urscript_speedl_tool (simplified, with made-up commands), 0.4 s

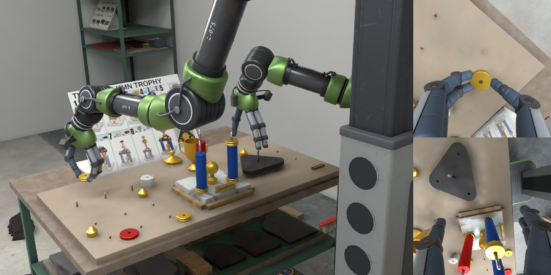R 99 477 1391, 3 100 -2, 48 -3 -88, 126, tips 0 -75 146, 12 74 147, -12 74 147. L -365 538 1309, -1 100 0, -90 -1 43, 28, tips 0 22 145, 12 -24 146, -12 -21 146. Base. Camera 638, -1 32 95, 100 4 0

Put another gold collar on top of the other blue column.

right: speedl(in_tool([0.132, -0.119, 0.133, 0.03, -0.02, -0.16]), a=5)
right: rq_move(0)
right: set_thumb([0.000, 0.000, 0.000])
right: set_index([0.000, 0.000, 0.000])
right: set_middle([0.000, 0.000, 0.000])
left: speedl(in_tool([-0.078, -0.202, -0.103, 0.00, 0.00, 0.00]), a=5)
left: rq_move(229)
left: set_thumb([0.000, 0.000, 0.000])
left: set_index([0.000, 0.000, 0.000])
left: set_middle([0.000, 0.000, 0.000])
set_base([0.000, 0.000, 0.000])
